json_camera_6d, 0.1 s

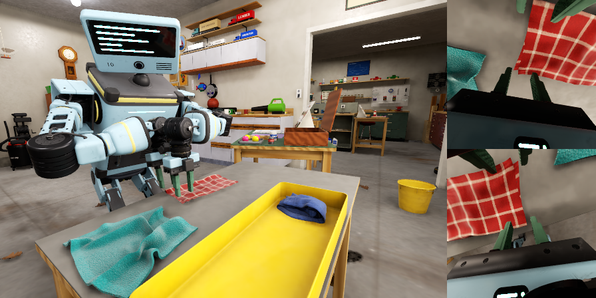R -205 126 786, 17 98 8, -71 18 -68, 38. L -131 138 711, 5 98 21, 71 -18 68, 40. Base. Camera 302, -2 -98 -18
{"right": {"position": [-0.205, 0.126, 0.786], "rotation": [0.686, -0.058, -0.725, -0.708, 0.176, -0.684], "gripper": 0.038}, "left": {"position": [-0.131, 0.138, 0.711], "rotation": [-0.702, -0.118, 0.703, 0.711, -0.180, 0.680], "gripper": 0.040}, "base": [0.000, 0.000, 0.000]}

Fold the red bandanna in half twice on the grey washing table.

{"right": {"position": [-0.207, 0.128, 0.788], "rotation": [0.685, -0.064, -0.725, -0.707, 0.177, -0.684], "gripper": 0.038}, "left": {"position": [-0.132, 0.140, 0.711], "rotation": [-0.702, -0.119, 0.703, 0.711, -0.180, 0.680], "gripper": 0.040}, "base": [0.000, 0.000, 0.000]}
